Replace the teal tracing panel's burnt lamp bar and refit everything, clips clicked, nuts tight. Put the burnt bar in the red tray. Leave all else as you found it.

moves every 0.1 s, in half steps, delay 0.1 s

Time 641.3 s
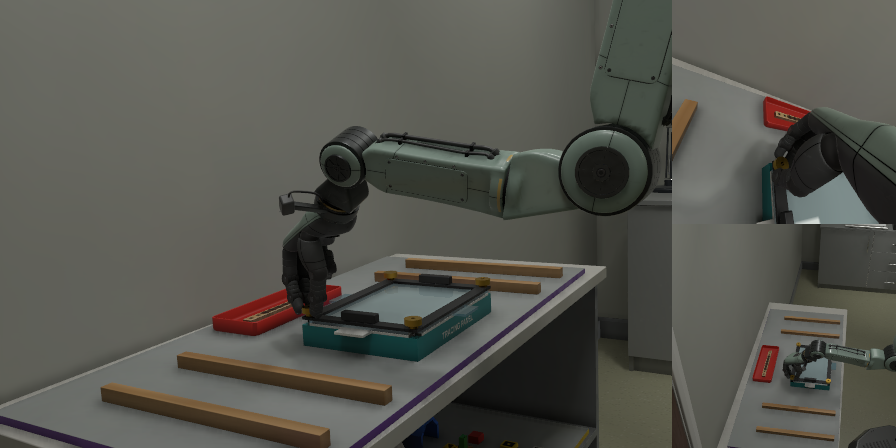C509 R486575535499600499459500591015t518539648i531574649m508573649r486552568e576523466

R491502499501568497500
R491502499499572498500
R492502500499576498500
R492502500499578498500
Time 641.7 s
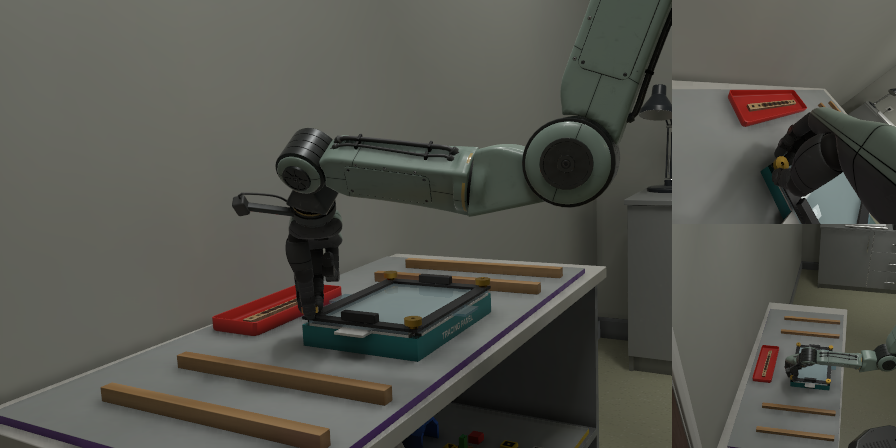C509 R486575535499600500510500600015t519539648i531574649m508573649r486552568e565520469

R494502500499580498500
R494502502499580498500
R494502502499578498500
R495502504499576498500i498491497
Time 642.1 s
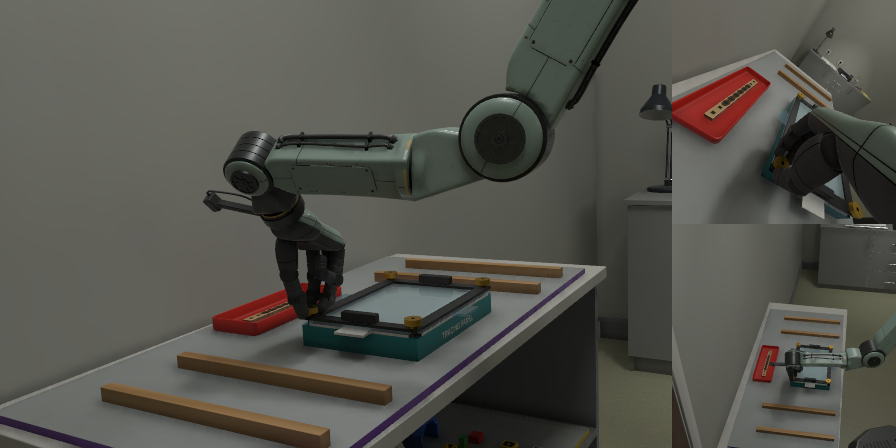C509 R486575535499600500564500576015t519540648i531574650m508574649r486552568e548511475

R497502503497568499500
R499502503497562499500
R499502504497556499500
R501500504498536501500t503512496i498488496m500492497
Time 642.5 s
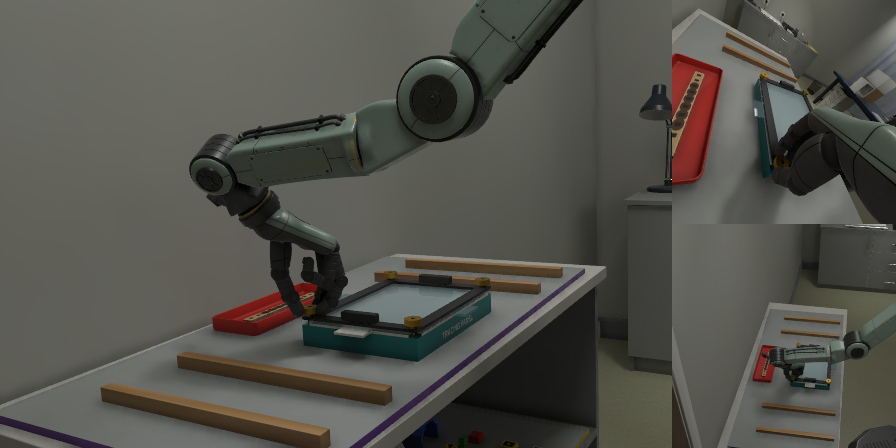C509 R485575535500600501594499533015t520542648i531576650m508575649r486552568e534498485

R503500503496512501500
hold
hold
hold
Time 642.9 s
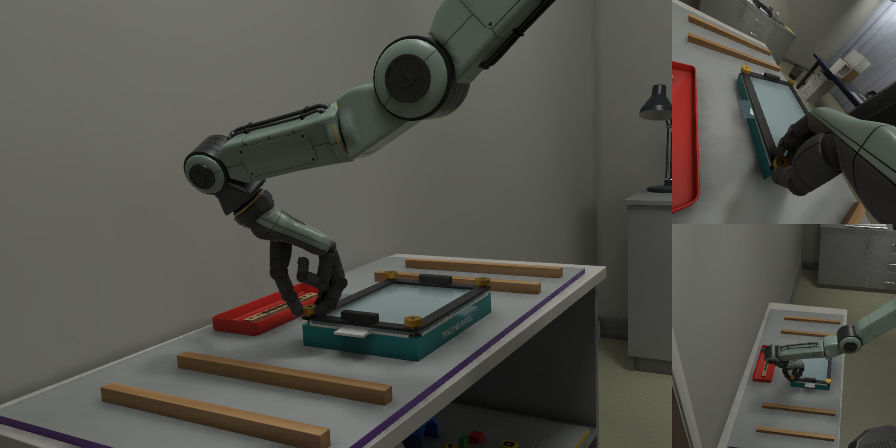C509 R485575535500600500598499518015t520541648i531576650m508574649r486552568e530493489

hold
Rt501508498i499494499m500496499
R499500503500498500500t500501500i500499500m500499500
R499500503500494500500t500499500i500501500m500501500
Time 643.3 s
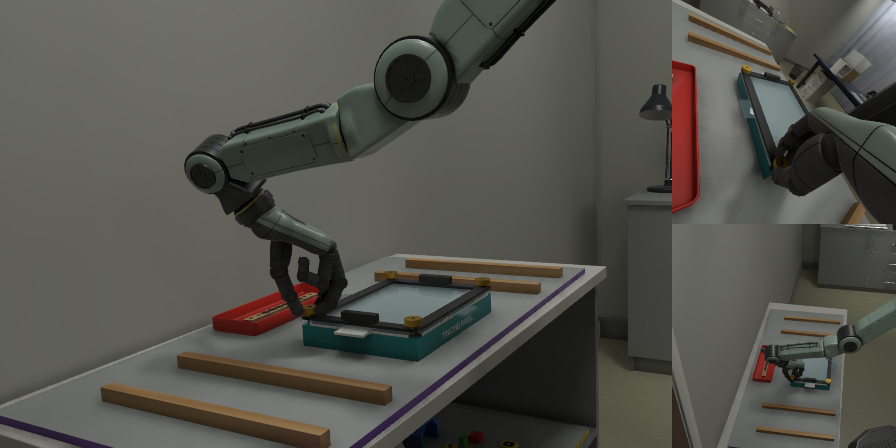C509 R485575535500600500598500518015t520541648i531576650m508574649r486552568e530493489

R500500500500490500500
R500500500500480500500t500499500m500501500
R501496502498466501500t500499500i500500499m500501500
R501492502501454502500t500495500i500504500m500504500
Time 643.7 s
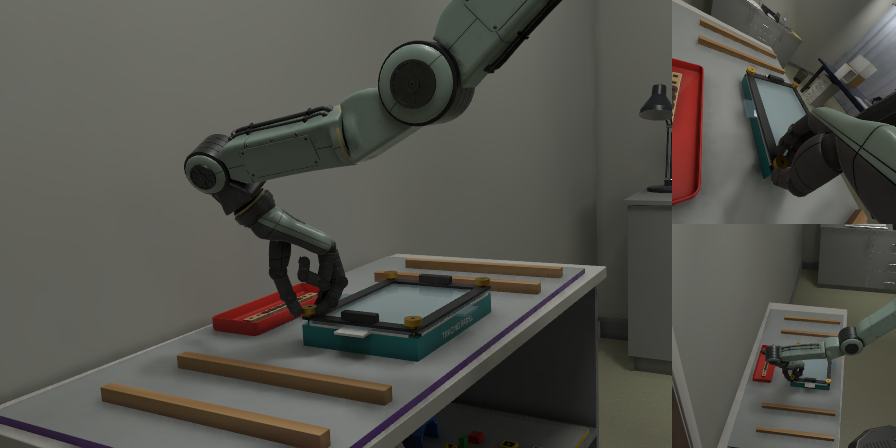C509 R485575535501600500597499526019t520539648i531578650m508576650r486552568e532496487

R503490501501444502500t500493500i499506500m501505499r500498505
R502490499500436500500t500494500m501505499r500499506
R502490499500430500500t500496500i500501500m501503500r500499506
R504492501502426499500i500498500m500500501r500499506
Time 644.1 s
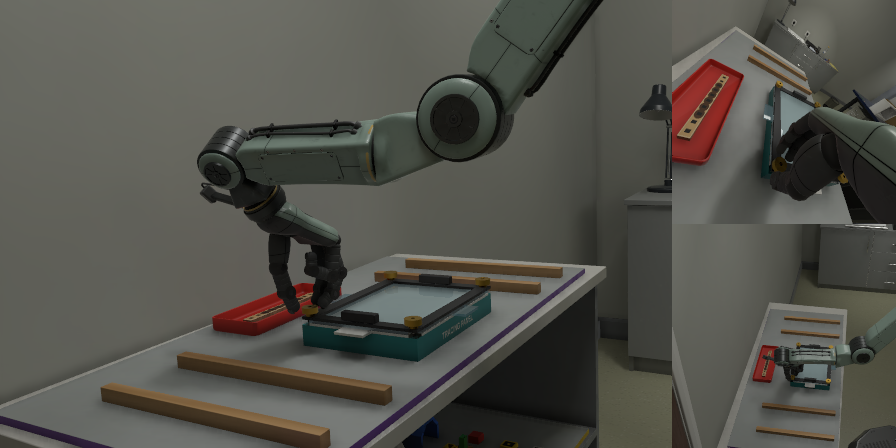C509 R485572535500600499578500563031t520533648i530583650m508582649r486550572e543507479

R504496501502424499500r500498505
R504502499501422502500r500498504
R504504501501420502500m500499500
R504504501500422500500
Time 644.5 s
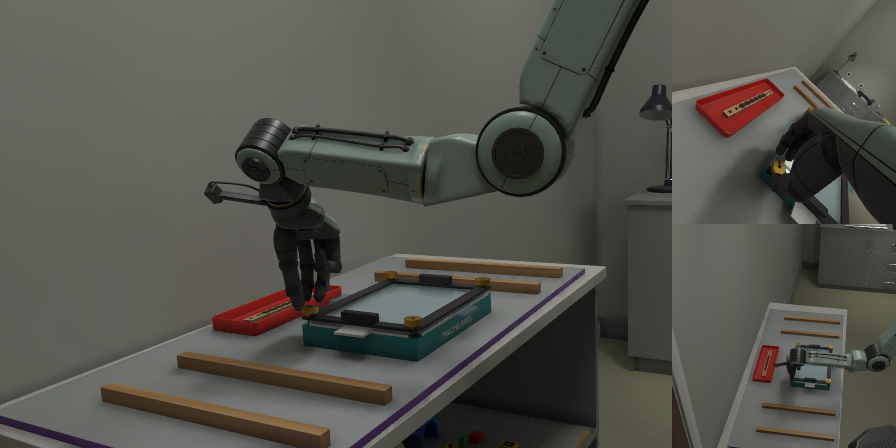C509 R485571535500600500531500595031t520531648i530582650m508582650r486549578e559517471

R503502501500426500500r500500501
R503502501501430502500
R503504501499436503500
R503504501499438503500
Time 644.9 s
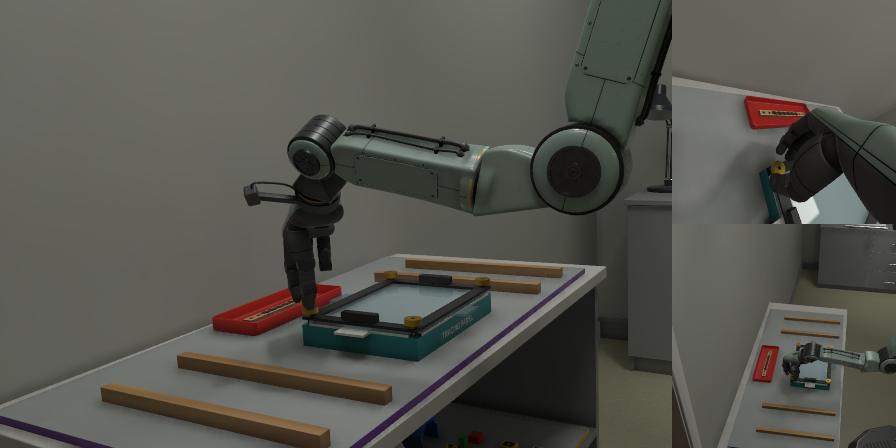C509 R485571535501600500475500597031t520531648i530582650m508581650r486548580e573522468

R503504501499440503500
R505502503499442503500
R505504503499444503500
R503504501498444501500
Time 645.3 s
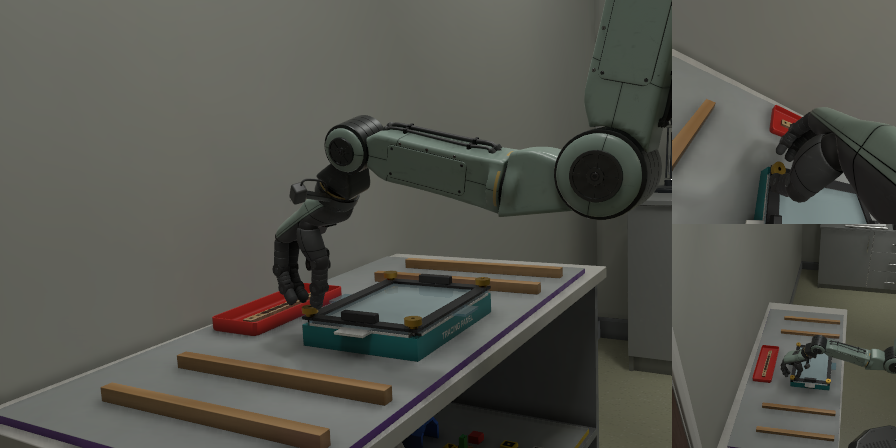C509 R485571535501600500434500575031t520531648i530582650m508581650r486548580e580524467

R503502501498444501500
R503502503498444501500
R503504503498442501500
R501502502498440501500
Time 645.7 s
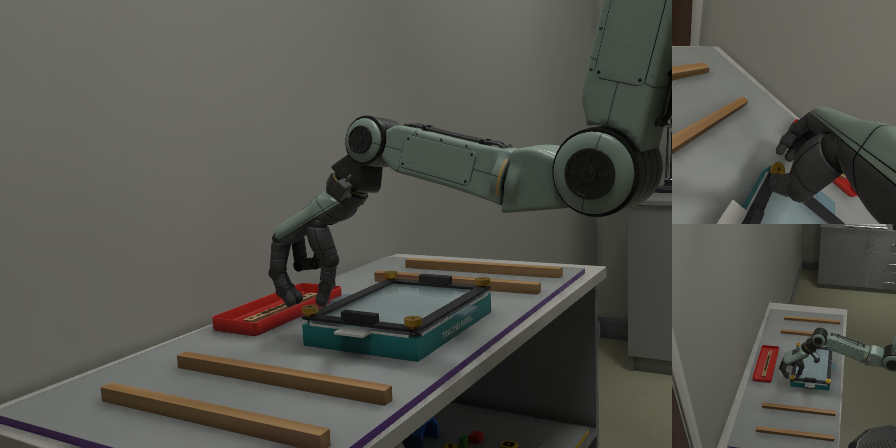C509 R485571535501600501409500541031t520531648i530581650m508581650r486548580e579523471

R501502502498440501500
R501502502498434501500
R503502501498430501500
R501502502497426499500
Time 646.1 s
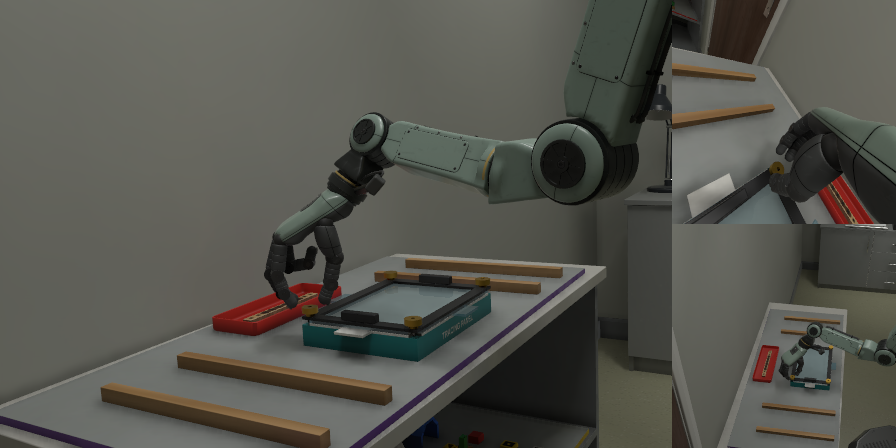C509 R486571535500600501400500494031t520531648i530581650m508581650r486548580e574520479

R500504500499422498500
R497502499499420498500
R497504499497422499500
R497508497497428499500
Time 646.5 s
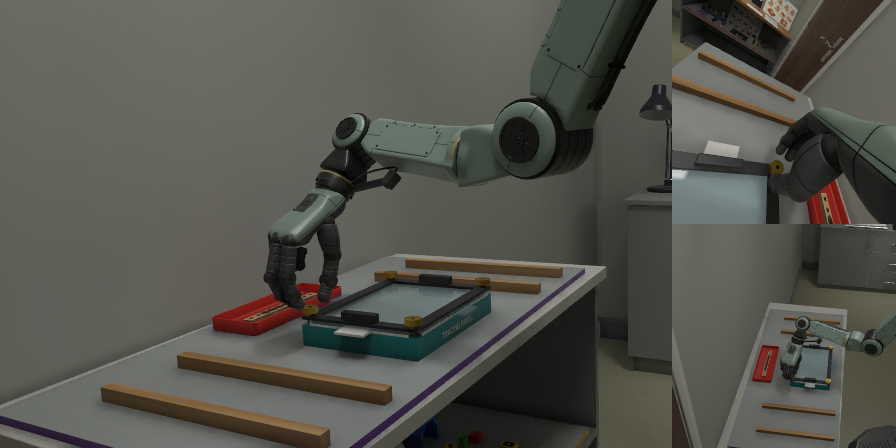C509 R486571536500600501420500440031t520531648i530581650m508581650r486548580e564513492

R494514494499432498500
R491514492501438497500
R492512494501446497500
R494512495499452498500
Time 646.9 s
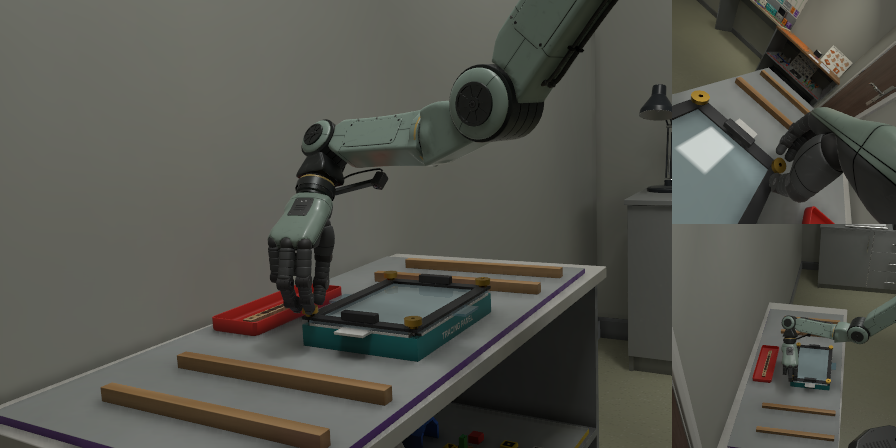C509 R486573536499600500461500408031t520531648i530581650m508581650r486548580e551501503

R497510499499462498500
R500506500499480498500
R501502502
R501500504500500500500
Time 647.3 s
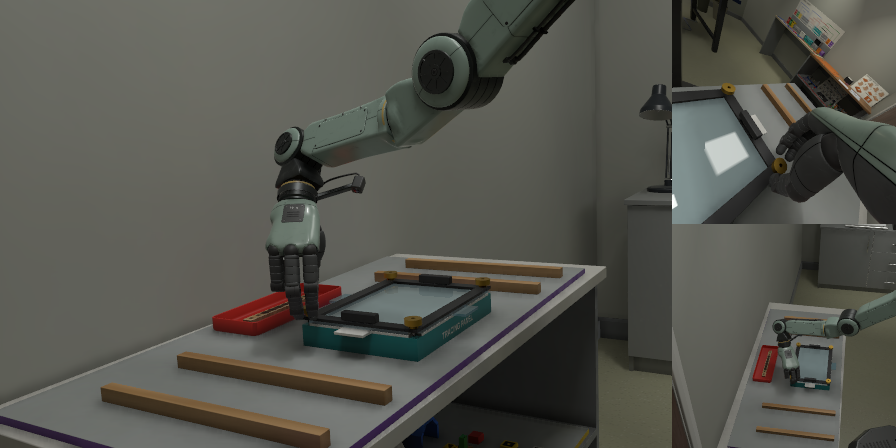C509 R485575535500600500488500401031t520531648i530581650m508581650r486548580e542491509

hold
Rt500502500i500498500m500497500
R503504501500502500500t500504500i500494500m500495500
R503502503500504500500i500496500m500495500
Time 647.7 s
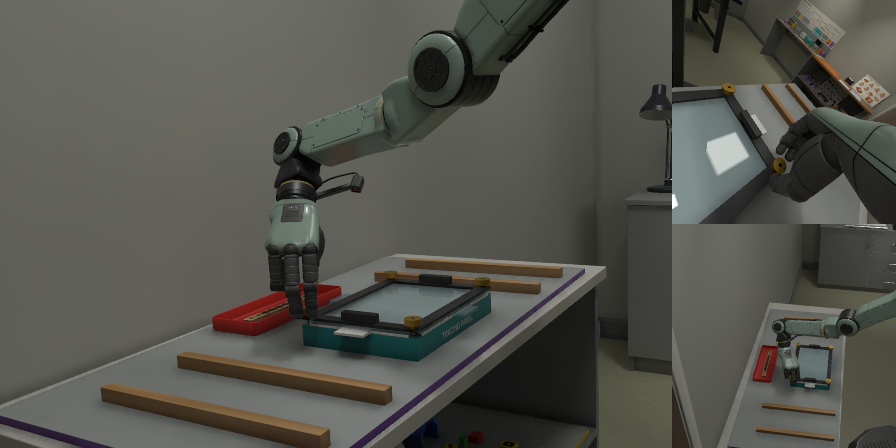C509 R485575535500600500488500401030t520532648i530581650m508581650r486548580e542490510

R506502505500506500500t500499500i500495500m500495500
R505504503500508500500i500496500m500495500
R505504503500512500500t500501500i500501500m500499500
R503502503500522500500t501506499i500500499m500499499r500500499
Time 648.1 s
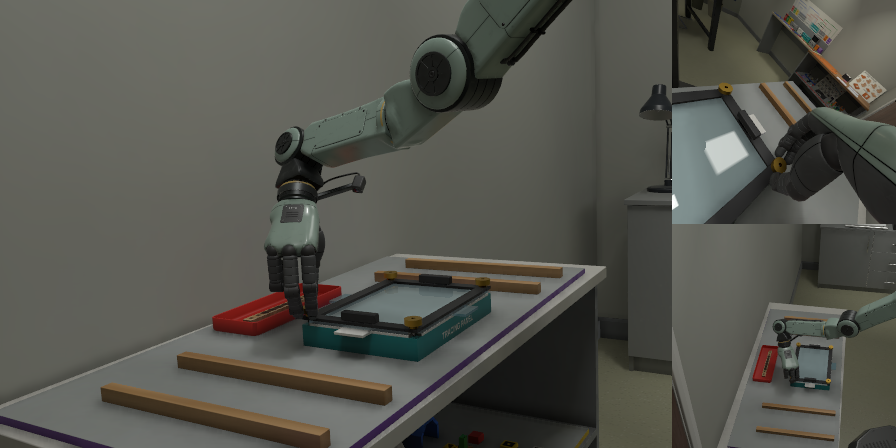C509 R485575535500600500484500401023t519532648i530575650m508574650r486548580e543492509

R503502501500542500500t501514497i500496498m500496497r501500497
R504502501499558503500t502519495i499492498m499492497r501500496
R503502497499566503500m499494498
R503502495500572500500i499493499r500500496
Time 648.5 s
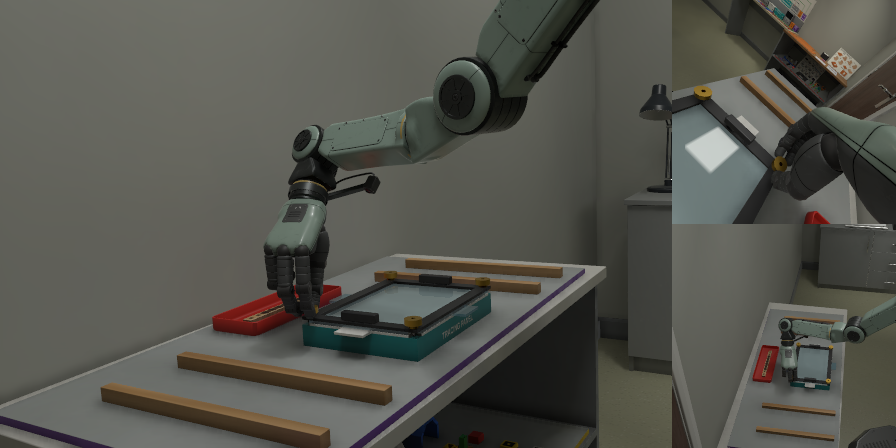C509 R485575536501600500456500410017t518537648i531574649m508571648r487548577e552501504

R501502496500576500500i499492498m500495498
R500502494501578502500t505516496r500500497
R500504494501580502500i498491497m500494498r500501497
R498504492502578499500
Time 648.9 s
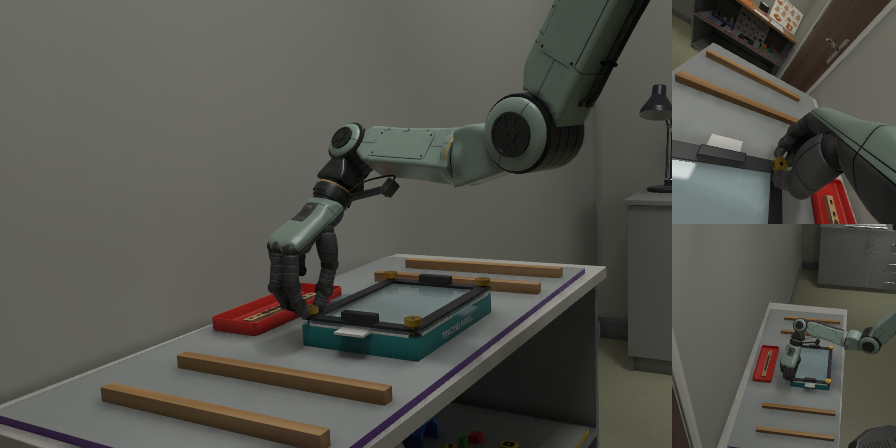C509 R486575536500600499414500448015t517538648i531574650m508571649r487548573e565514491

R494504489502574499500t504514496m500492497r500501497
R494504489502570499500
R493504490502564499500t504514496i498489497r499501498
R493504492502560499500
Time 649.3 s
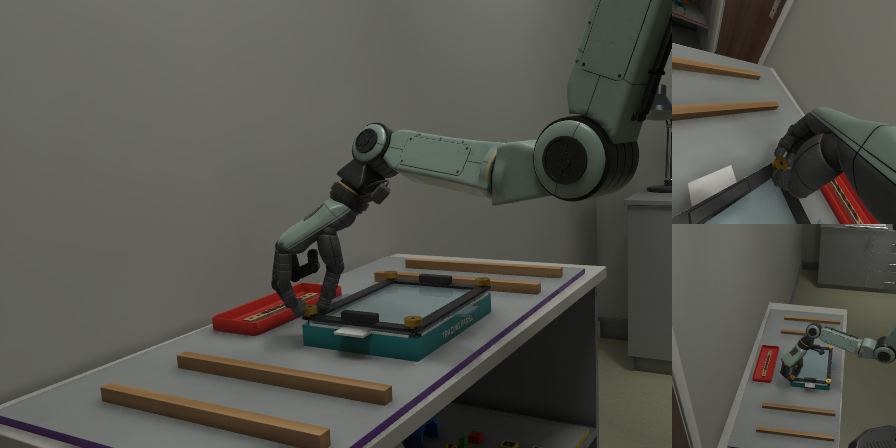C509 R486575536500600499400500503015t518539648i531574650m508571649r487549569e575521477

R496504493502558499500t505516495i499491497m500494497r500502499
R496502493502558499500
R496504493502556499500
R494504494500556500500
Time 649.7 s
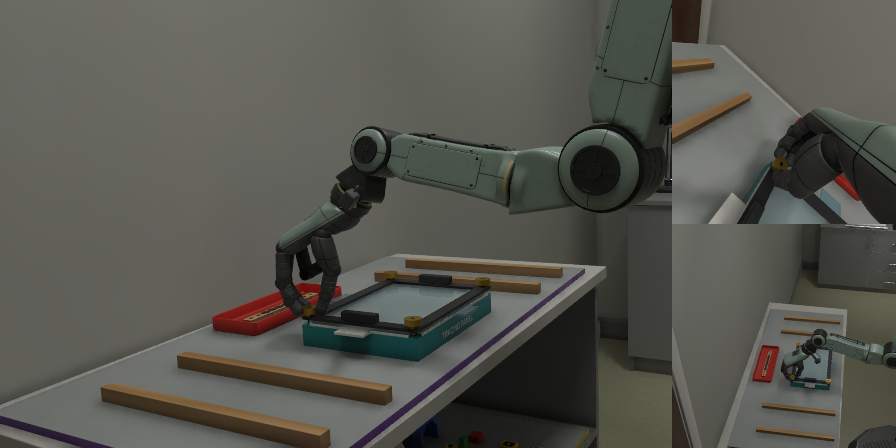C509 R486575536500600500412500547015t518538648i531573650m508571649r487551568e579523469

R494502494500556500500
R492502494502556499500
R492502494502554499500t506515495i498491497r500500499
R492502494500556500500
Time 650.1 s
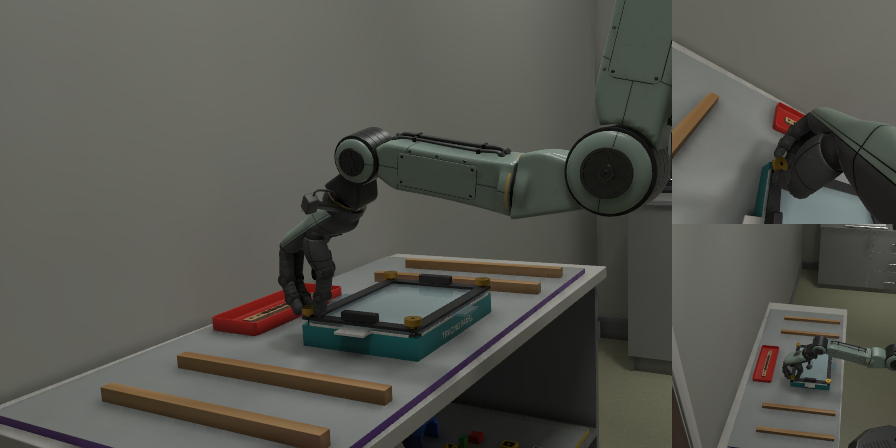C509 R486575536500600500439500579015t518538648i531573649m508571649r487552568e579524466

R492502494499560498500
R490502495501564497500
R491502497501568497500
R491502497499570498500
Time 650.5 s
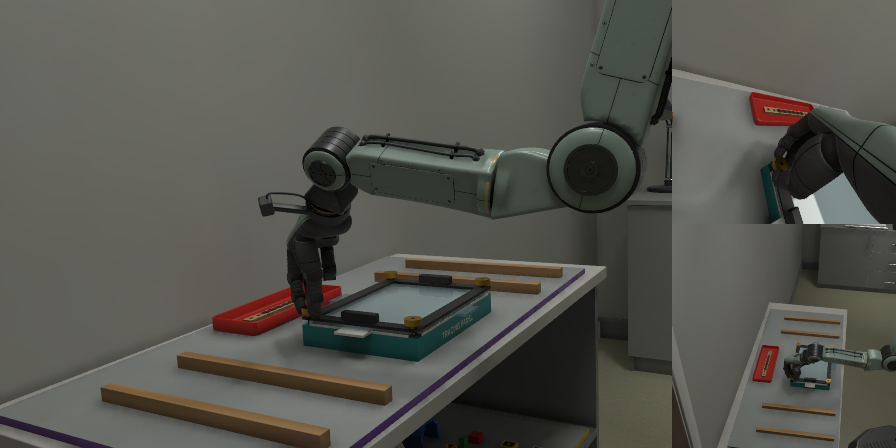C509 R486575535500600500480500598015t519538648i531573649m508571649r487552567e572522467

R491502497499574498500
R489502499499578498500
R489502499499580498500
R491502499499580498500
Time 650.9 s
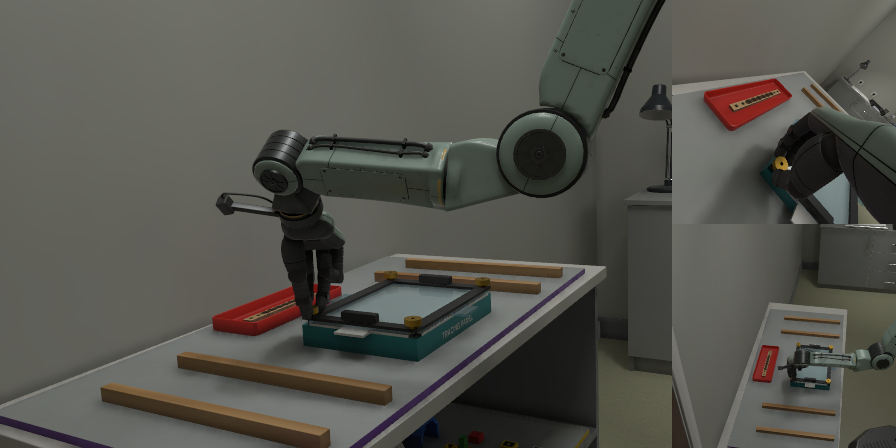C509 R486575535500600500536500593015t519538648i531573649m508571649r487552567e557517471

R492502500499578498500
R492502500499576498500
R494502502500572500500
R494502502498566501500t505514497i498490497m499492498
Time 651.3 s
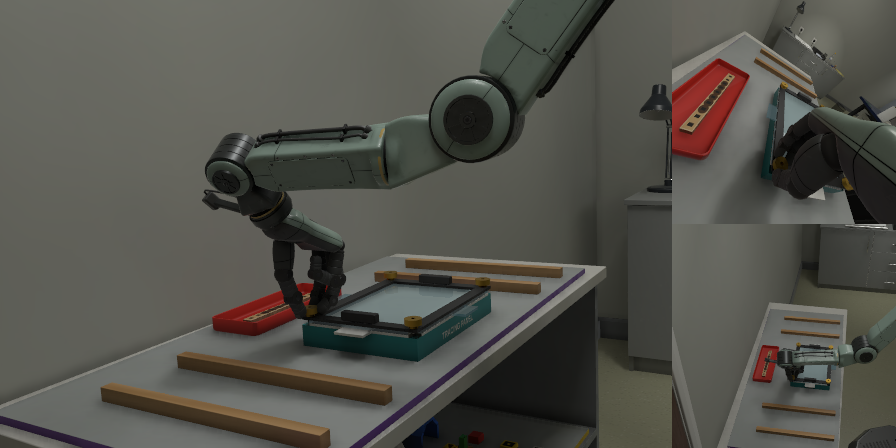C509 R486575535500600501582500557015t519539647i531574649m508572649r487552567e540505479

R494502502498560501500
R497502503497538499500
R499502503498514501500t506513496i497489496m500491496
hold
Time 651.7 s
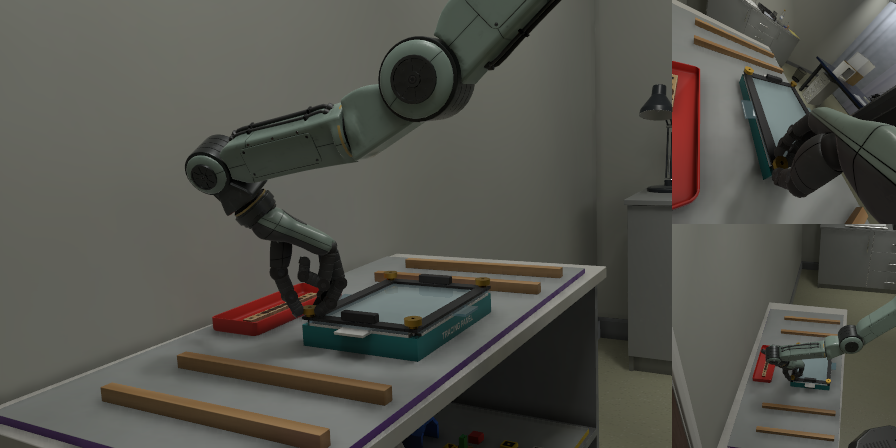C509 R485575535501600501598499520014t519540648i531575650m507573650r487552567e529493488

hold
R504502505500500500500
hold
R503500503
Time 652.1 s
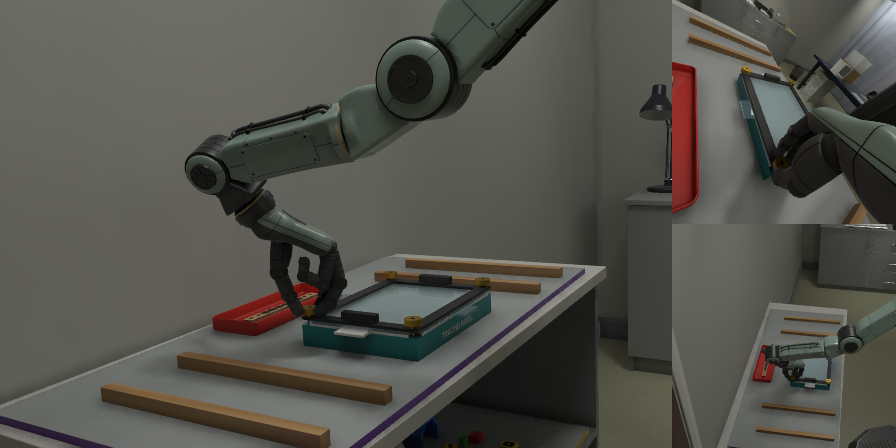C509 R485575535501600501598499519015t520539648i530574649m508572649r487552567e530494489

hold
R505500503
hold
hold
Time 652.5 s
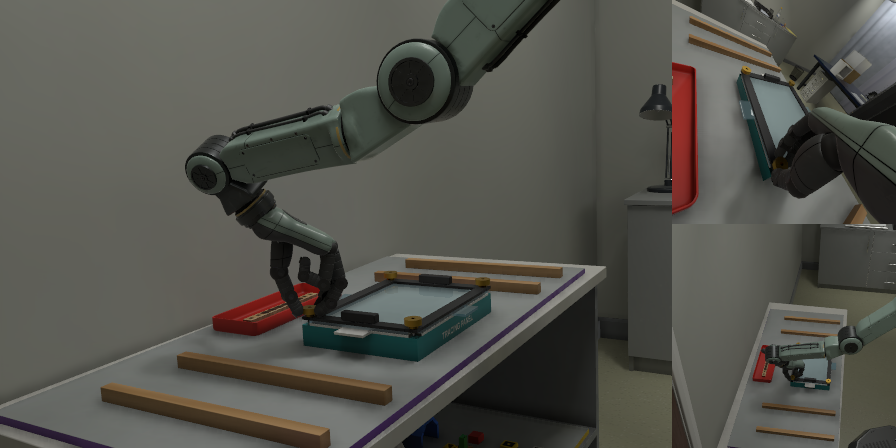C509 R486575535501600501598499519015t520538648i530574649m507571649r487552567e531495488

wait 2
Rt502508498i499494499m500496499
Rt500501500i500499500m500499500
Rt500499500i500501500m500501500
hold
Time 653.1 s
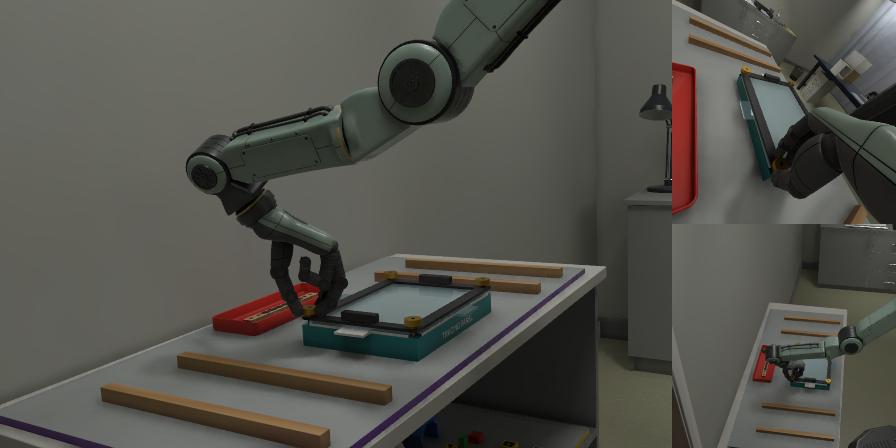C509 R486575535501600501598499519016t519537648i530574650m507571649r487552567e531495488

Rt501500500i500501500m500501500
Rt501500500i500501500m500501500
Rt501496500i500505500m500505500
R503502501t501493500i500508500m500511500r500498505
Rt500494500i500506500m501510500r500498506
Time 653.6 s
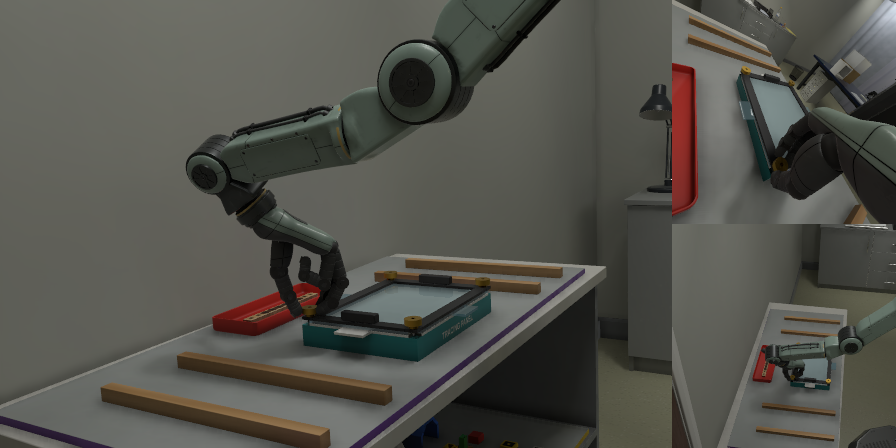C509 R486575536501600501598499518021t520535648i530576650m507574649r487552567e531495488

Rt500497500m501505500r500500508
Rr500499507
Rr500499506
hold
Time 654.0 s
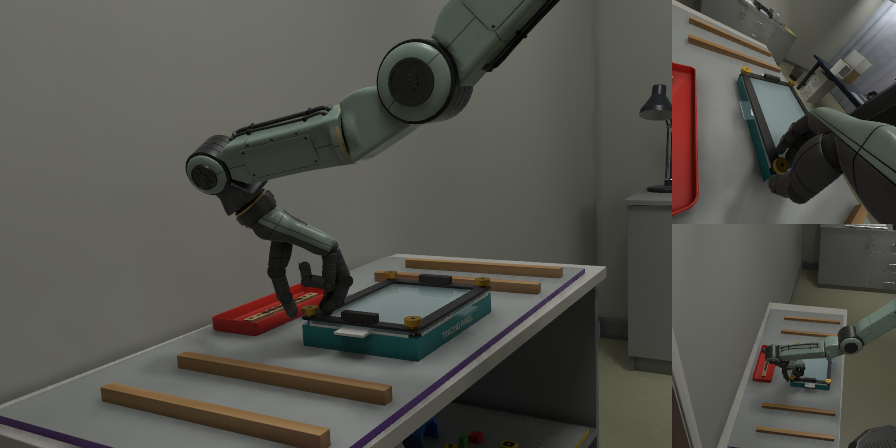C509 R486575536501600501598499518034t520529648i531582650m508583649r487550576e531494489

hold
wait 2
R505500503498500501500
R509498503
hold
